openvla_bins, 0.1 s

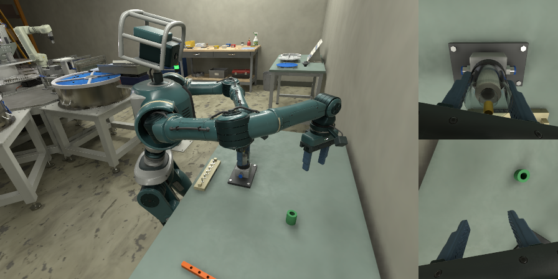R 354 81 745, 6 87 49, -90 26 -35, 62. L 150 87 970, 6 87 49, -57 43 -70, 54. Base. Camera 645, -5 -87 -49

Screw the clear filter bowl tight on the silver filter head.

128 128 128 128 128 128 143 128 128 128 131 165 149 103 128 128 128
